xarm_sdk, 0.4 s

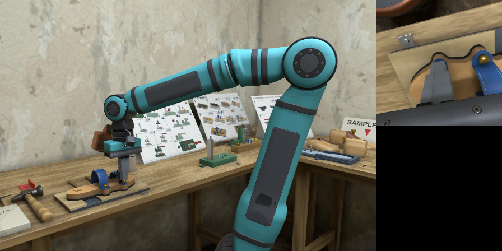R 431 45 62, 0 0 -100, 36 93 0, 0. Camera -189 782 386, 46 -87 -17, -89 -46 0
arm.set_servo_cartesian([430.7, 45.3, 62.2, -179.8, 0.1, 159.1])
arm.set_gripper_position(0)

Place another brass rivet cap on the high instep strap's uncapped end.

arm.set_servo_cartesian([400.2, -29.6, 93.5, -179.9, -0.1, 159.1])
arm.set_gripper_position(247)
